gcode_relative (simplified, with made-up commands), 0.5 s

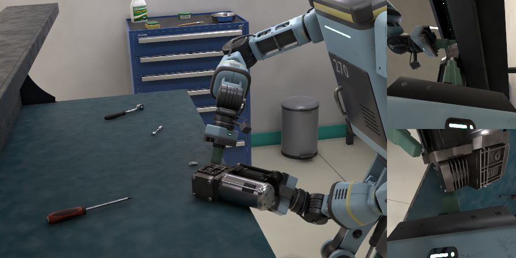R 474 -55 38, 31 29 -91, 62 66 42, 0. L 377 -10 7, 88 -21 43, 47 50 -73, 0. Base. Camera 712 1391 697, -12 -93 -34, -99 14 -5

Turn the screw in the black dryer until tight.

T2 G91 G1 X3.7 Y4.8 Z-6.2
